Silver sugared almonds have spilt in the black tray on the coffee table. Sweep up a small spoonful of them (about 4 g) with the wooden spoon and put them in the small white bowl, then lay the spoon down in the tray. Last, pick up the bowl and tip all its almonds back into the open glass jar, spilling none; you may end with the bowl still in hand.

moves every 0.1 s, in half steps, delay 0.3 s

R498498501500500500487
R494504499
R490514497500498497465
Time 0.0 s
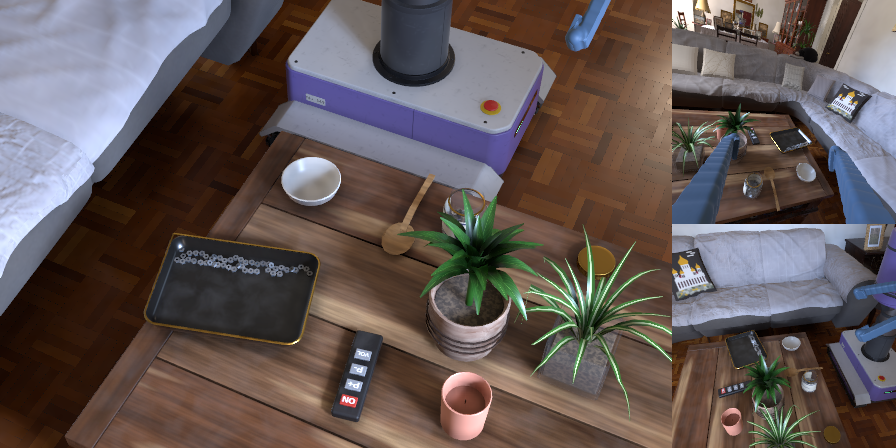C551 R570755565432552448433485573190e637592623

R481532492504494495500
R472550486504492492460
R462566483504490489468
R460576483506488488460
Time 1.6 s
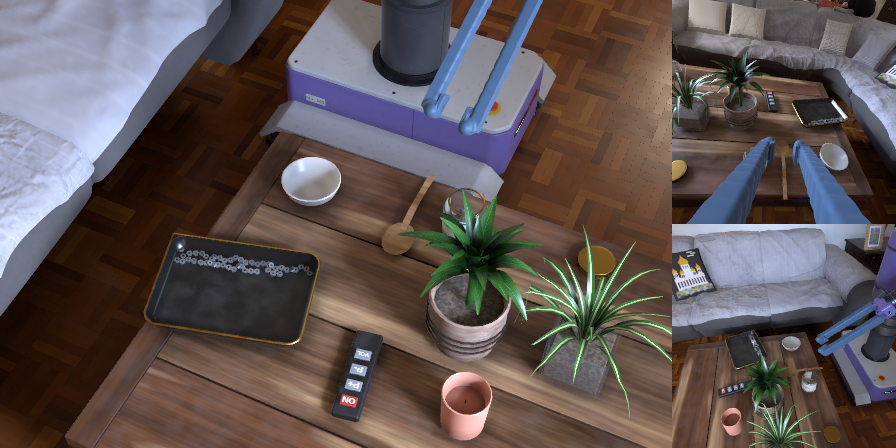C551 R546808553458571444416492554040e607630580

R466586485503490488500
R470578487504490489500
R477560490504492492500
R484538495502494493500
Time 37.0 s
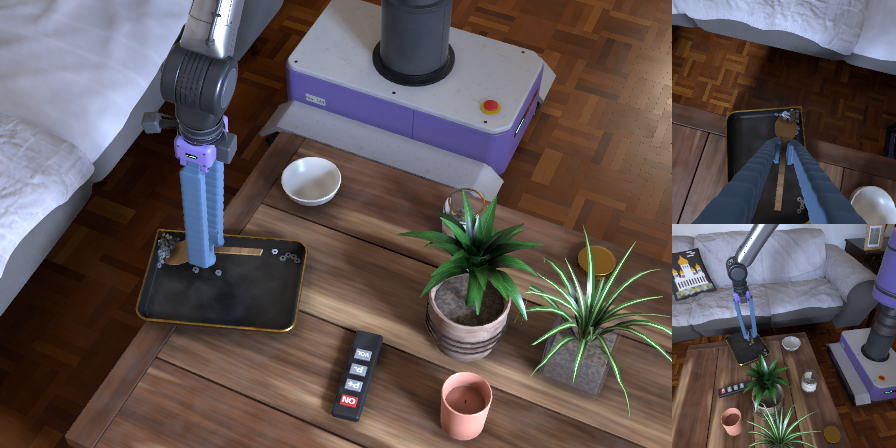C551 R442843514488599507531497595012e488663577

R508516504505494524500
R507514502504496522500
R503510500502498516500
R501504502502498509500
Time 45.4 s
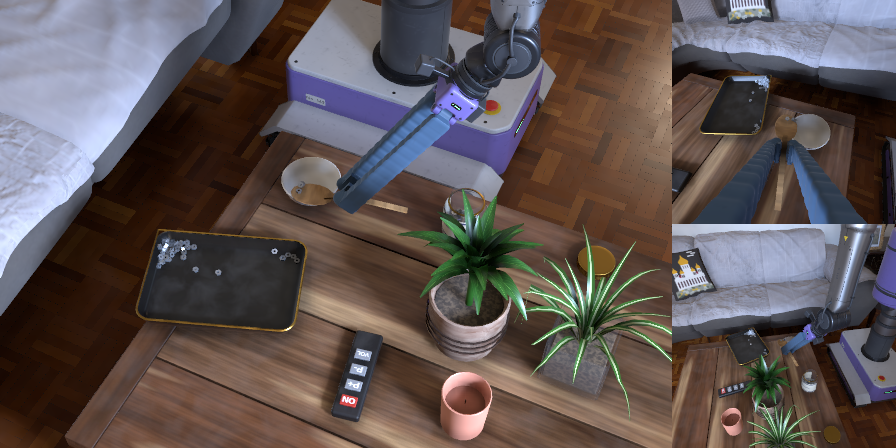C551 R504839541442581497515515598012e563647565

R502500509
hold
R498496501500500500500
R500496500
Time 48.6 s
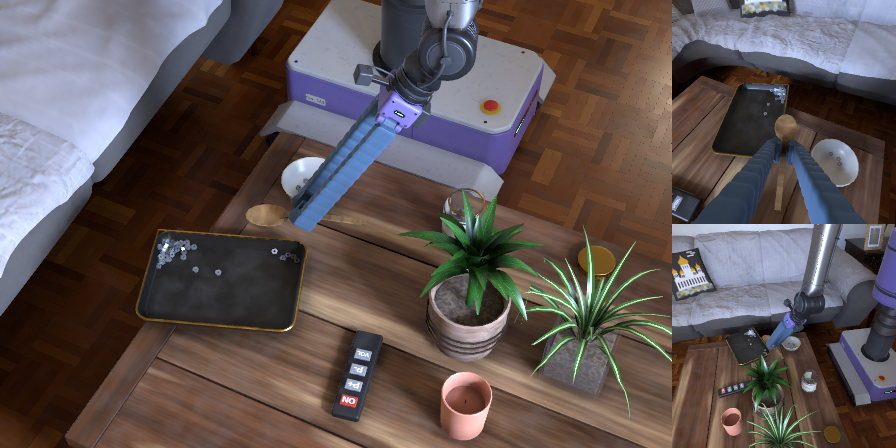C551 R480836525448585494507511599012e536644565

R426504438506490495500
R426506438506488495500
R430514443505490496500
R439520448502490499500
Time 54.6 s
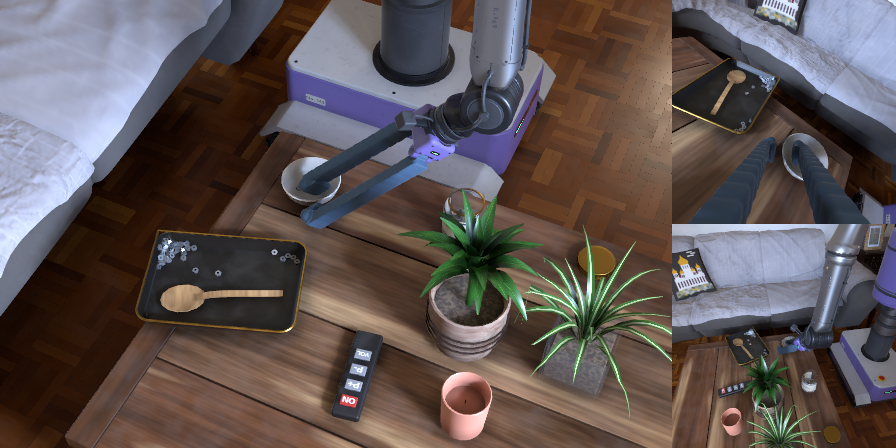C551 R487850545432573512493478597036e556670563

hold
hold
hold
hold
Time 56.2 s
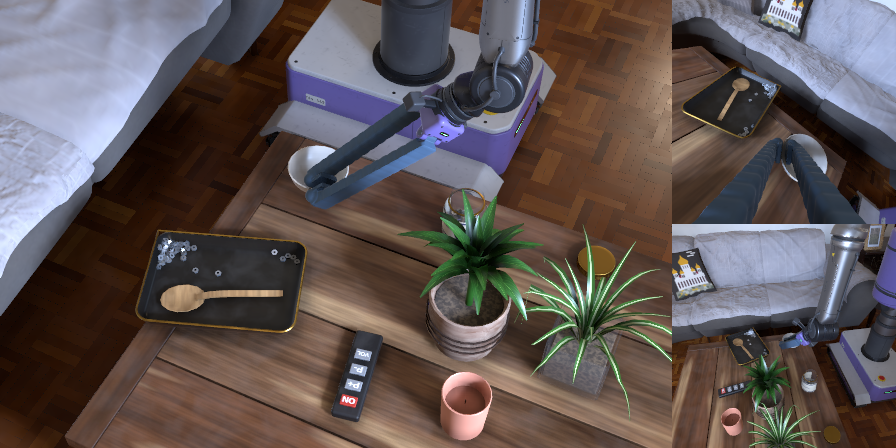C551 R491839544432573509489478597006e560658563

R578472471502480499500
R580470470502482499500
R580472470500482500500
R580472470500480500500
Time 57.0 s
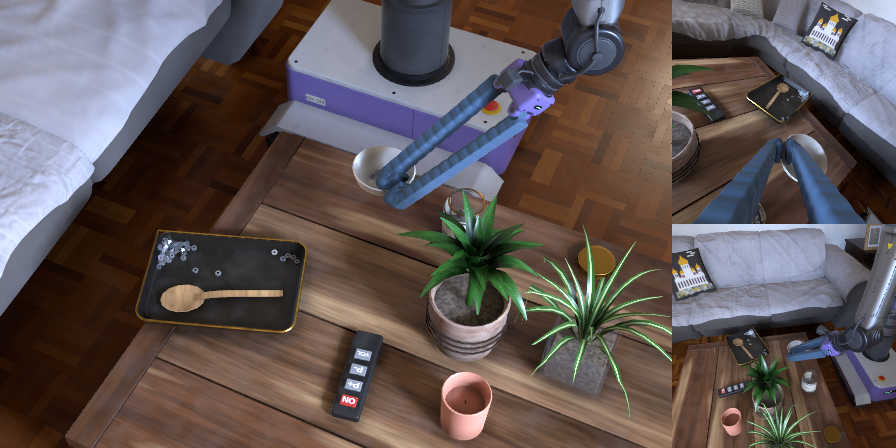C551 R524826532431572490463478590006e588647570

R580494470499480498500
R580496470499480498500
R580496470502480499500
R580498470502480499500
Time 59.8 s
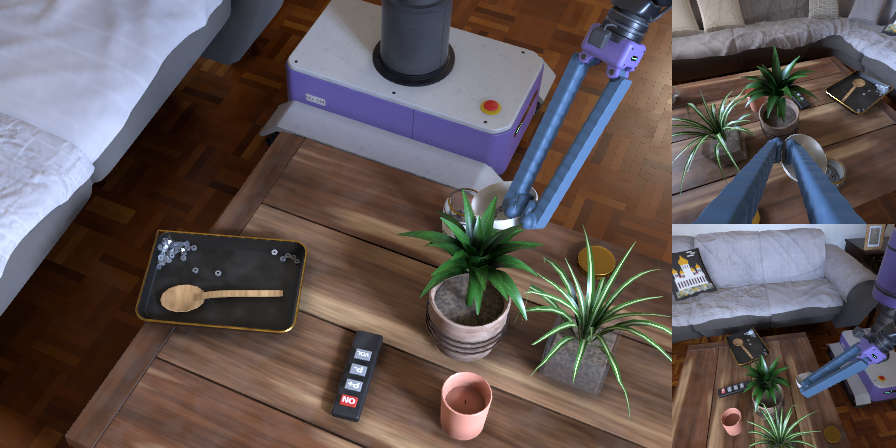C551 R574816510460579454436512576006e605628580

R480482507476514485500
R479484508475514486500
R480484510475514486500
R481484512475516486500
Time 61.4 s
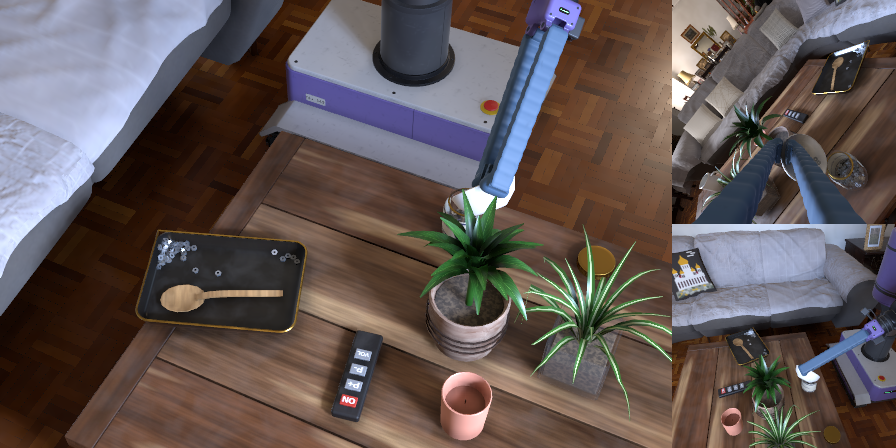C551 R560808517465555424473572565006e606644577

hold
R498496501499500498500
R496496505495502496500
R493496510489504496500
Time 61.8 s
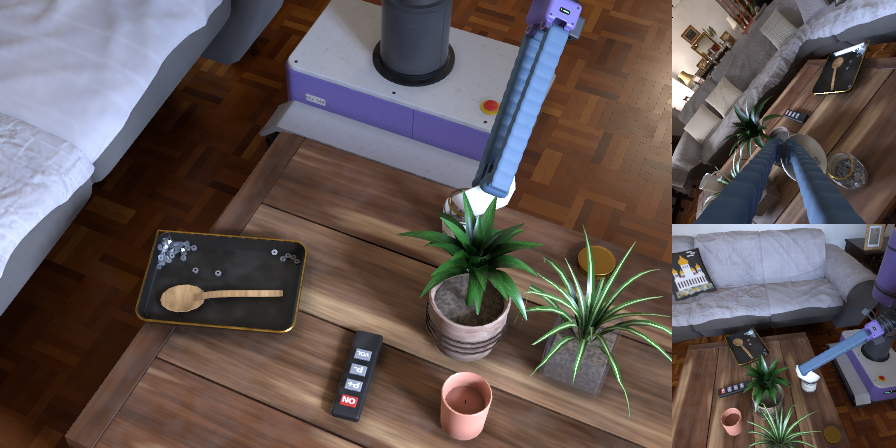C551 R560808517465555424473571565006e606644577

R488494514482508496500
R484492519476512495500
R484490522471514494500
R485492524470516493500
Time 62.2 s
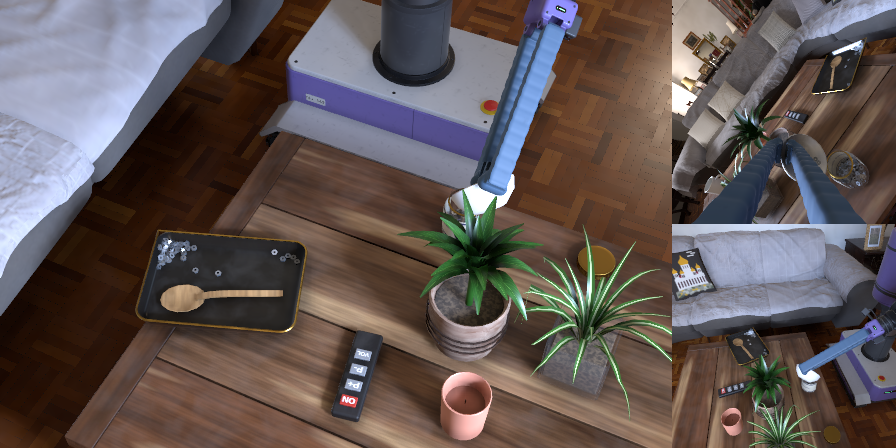C551 R559807519464551422478577560006e608649576

R485492524471516494500
R489494526471514494500
R492494526469514496500
R491494524470514497500
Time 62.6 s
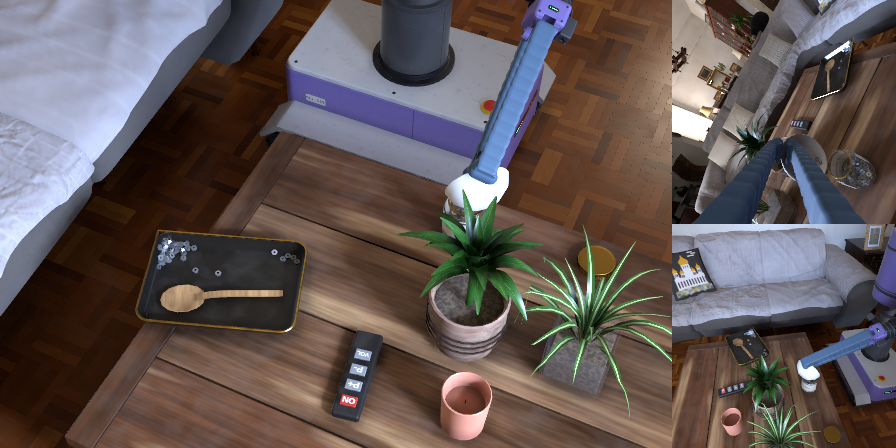C551 R556806523459538417487587547006e614662578

R494496525473514498500
R495496524475512496500
R495498524475512496500
R497500522476510498500
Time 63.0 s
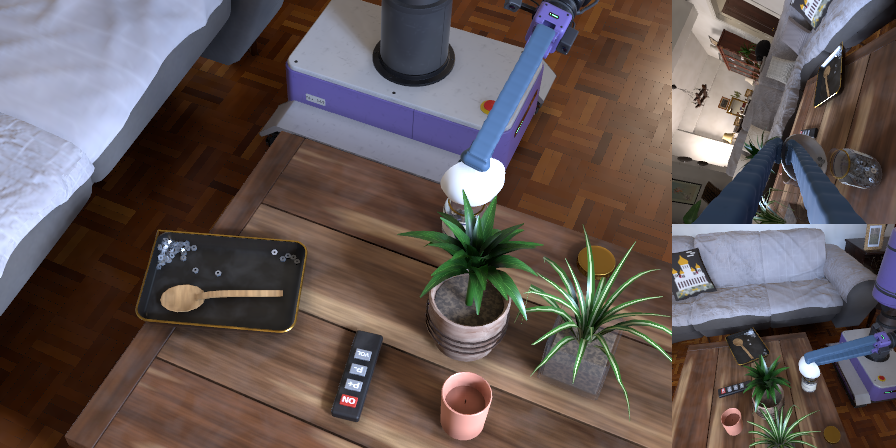C551 R554806529450520416494596526006e627684586

R497500522477510500500
R498498521477510500500
R498500521479510498500
R500502523479508498500
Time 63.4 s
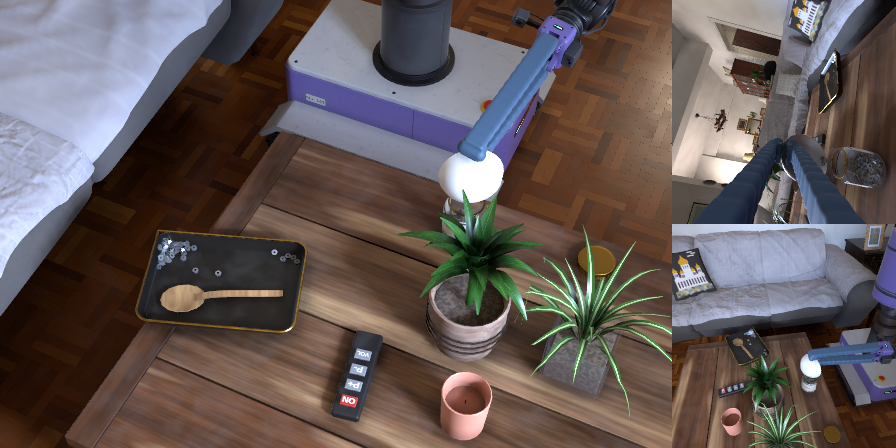C551 R554806534443505418497600508006e633699594

R501502522479508498500
R503500520480508500500
R502500516486506501500
R500500510493502500500
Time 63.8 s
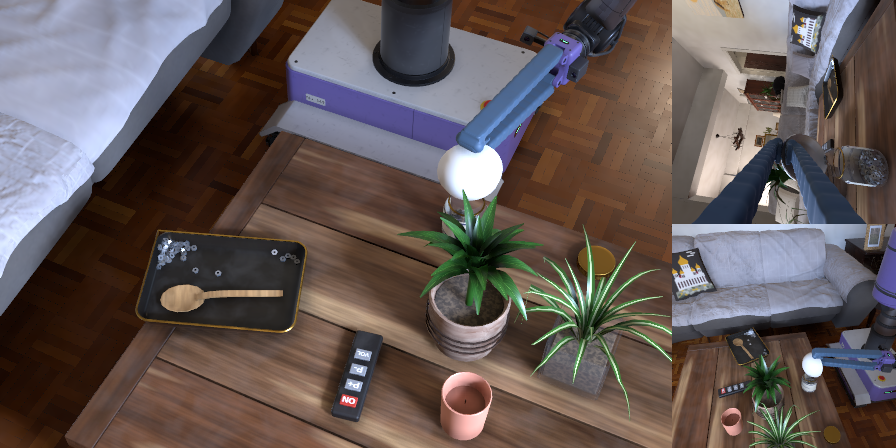C551 R554807539437492423498600491006e636711600

R498498504
hold
R498496501497500500500
hold
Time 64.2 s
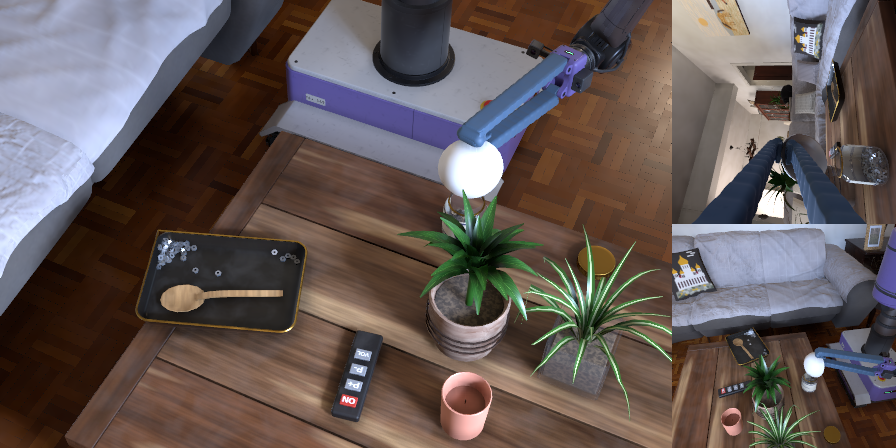C551 R554807541434486426497599484006e636716603

hold
hold
R498496497503498500500
R498494491507498500500
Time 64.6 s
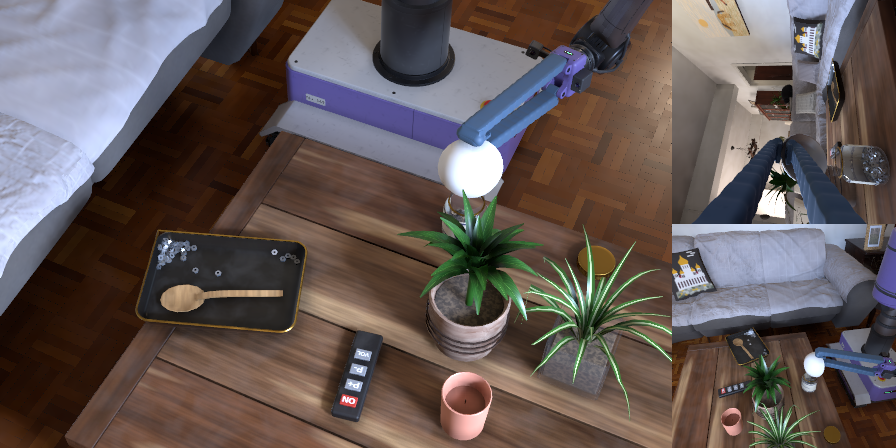C551 R554807541434485426497599483006e636717603

R498490487514494499500
R498488481520492500500
R496486475524490499500
R497486472526490501500
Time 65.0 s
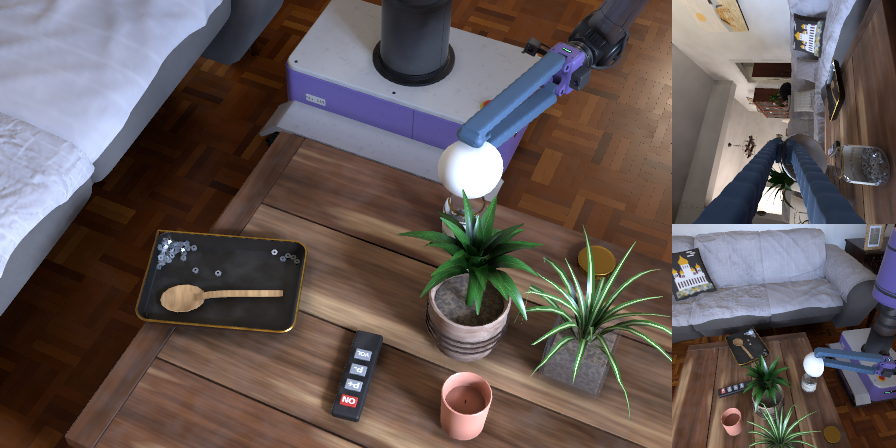C551 R554807540436488424497599487006e636715602

R500486473528490501500
R502488473528490501500
R502490473527488502500
R502490473528488504500
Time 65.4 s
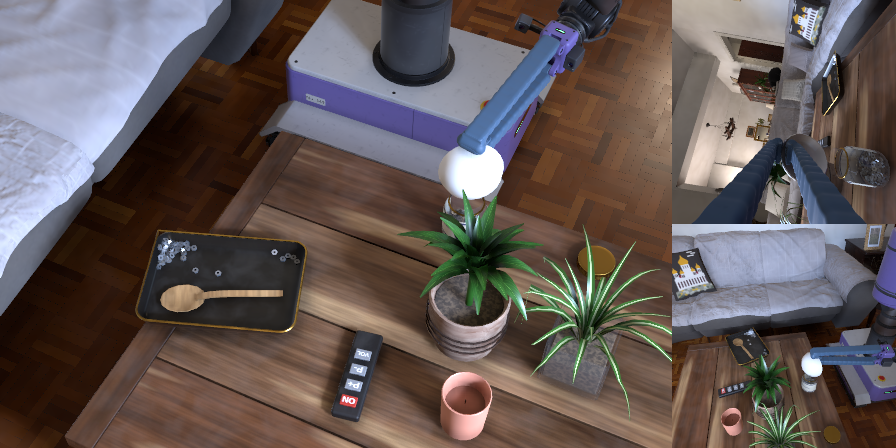C551 R554804534444506418497600510006e633696593

R505492474528486504500
R506492475528486504500
R506492475528486504500
R508494477529488506500
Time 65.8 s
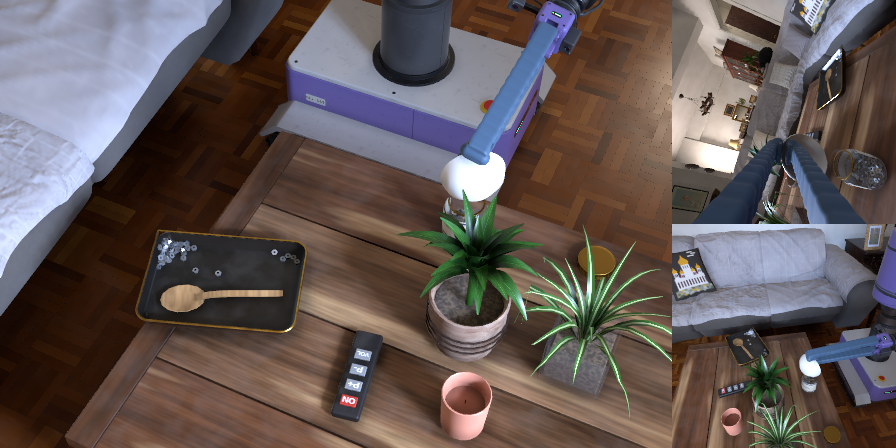C551 R555803528451523416493595530006e625678585

R510496477529488506500
R512496476529486506500
R513496478529484506500
R513498480530486507500
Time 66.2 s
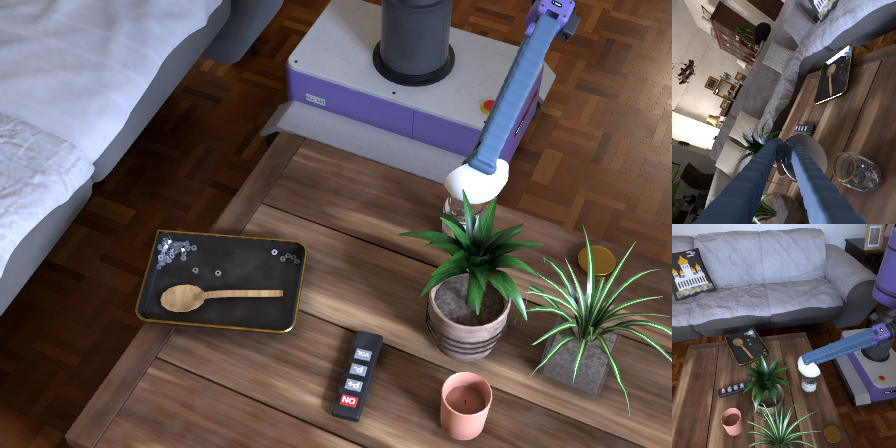C551 R556802523457537417486587546006e618664580

R513498480529486508500
R514498482529486508500
R517500482528486511500
R517500482528486511500
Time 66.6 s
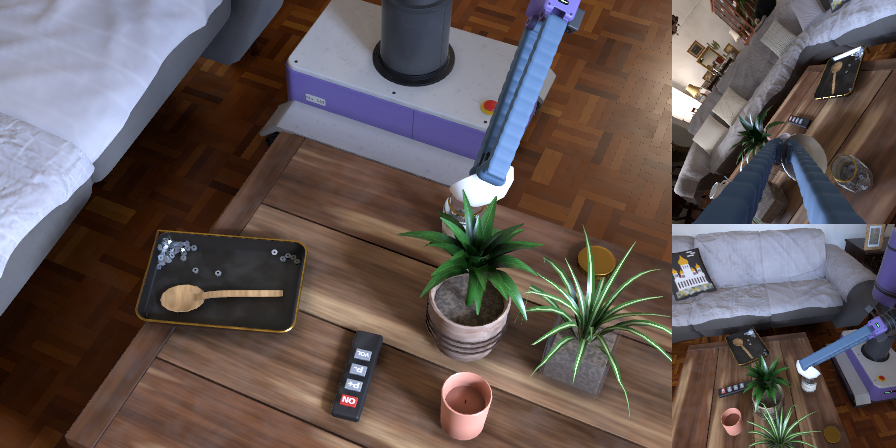C551 R560803518463553424474573564006e607641578

R518502484528486511500
R518500484527486510500
R519500486528486511500
R519502486527486512500
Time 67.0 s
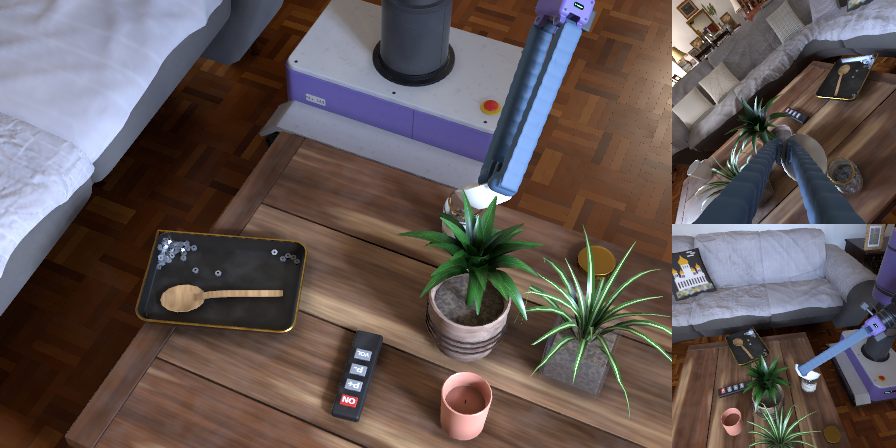C551 R563804514465565432461555574006e602628579

R518504491524486512500
R518502494522486513500
R516502495521488512500
R515502494518490511500
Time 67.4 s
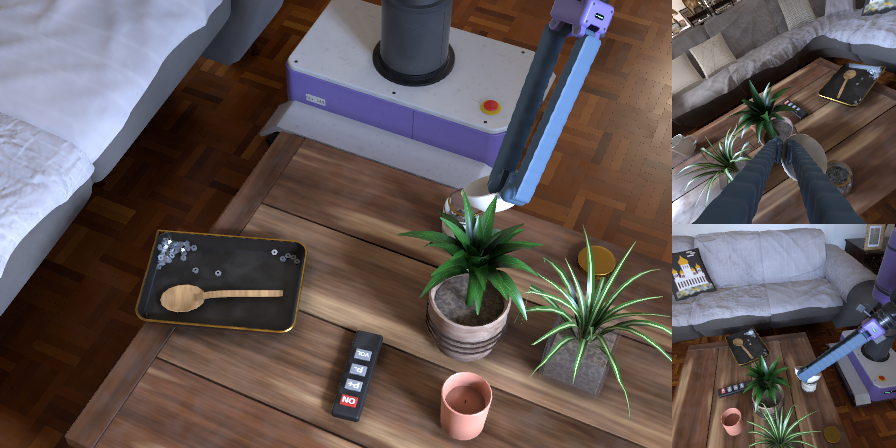C551 R568805511464574443449536578006e601620581

R511502494513492508500
R506500498508494504500
R503498500503496500500
hold
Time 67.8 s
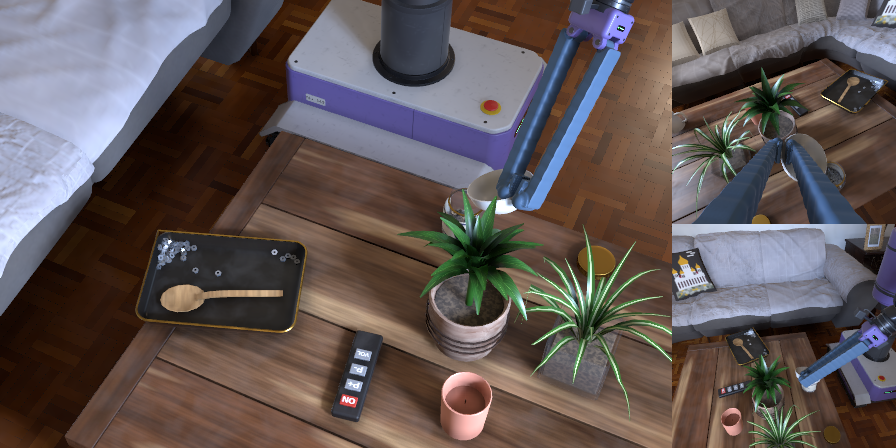C551 R571806510462578450441520578006e602618582

hold
hold
hold
R497494500501500502500
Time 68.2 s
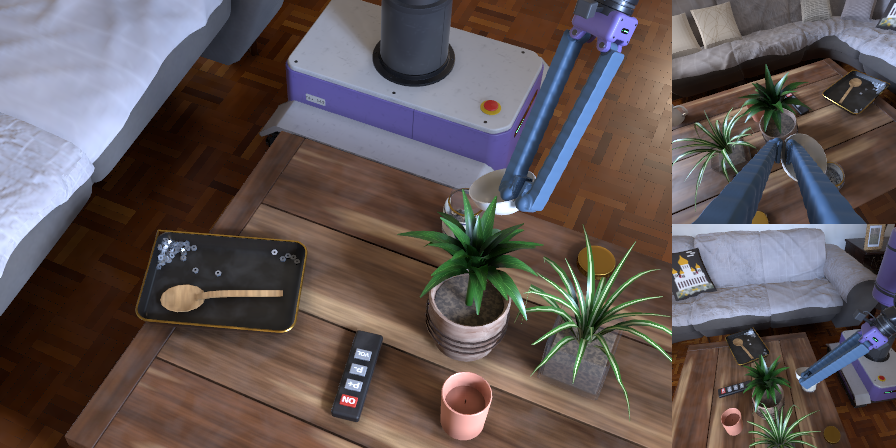C551 R572806510463579451439519577006e602618582

R496494501
hold
hold
hold
hold
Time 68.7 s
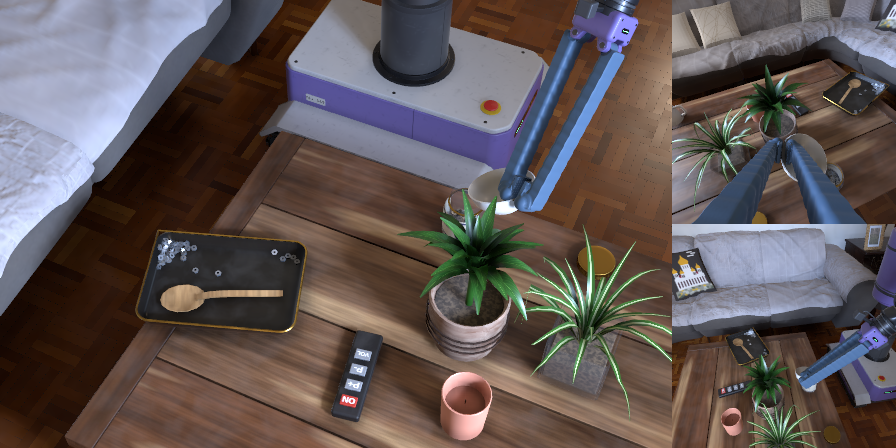C551 R571806510462579451439519577006e601618582

hold
hold
hold
hold
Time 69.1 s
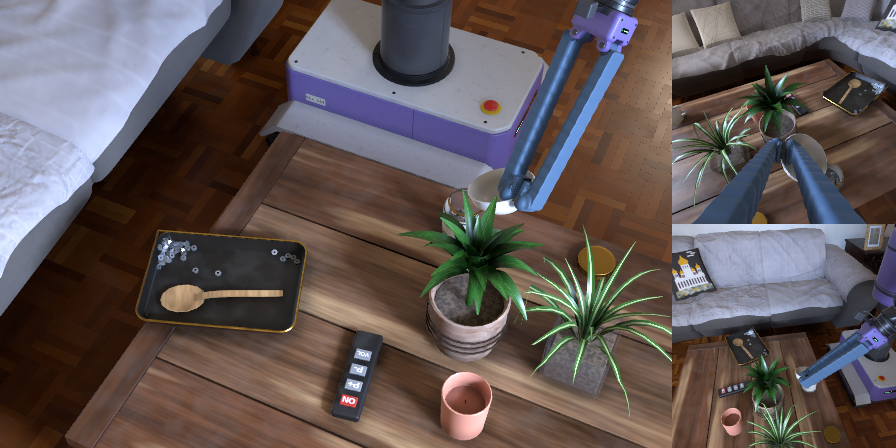C551 R571806510462579451439519577006e601618582

hold
hold
hold
hold
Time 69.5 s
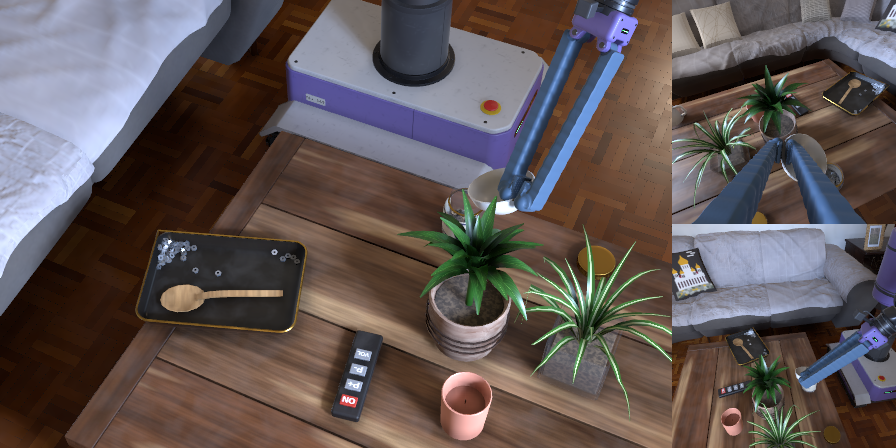C551 R571806510462579451439519577006e601618582

done
